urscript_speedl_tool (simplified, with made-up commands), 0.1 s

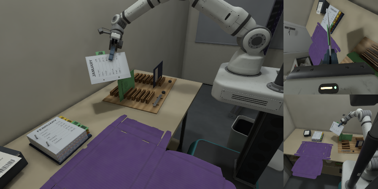R -174 239 793, -18 71 -68, -29 62 73, 3. Base. Camera 535, -1 51 86, 100 3 0

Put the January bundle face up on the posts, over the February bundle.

speedl(in_tool([0.112, -0.092, 0.185, 0.25, 0.33, 0.47]), a=5)
rq_move(254)
set_base([0.000, 0.000, 0.00])
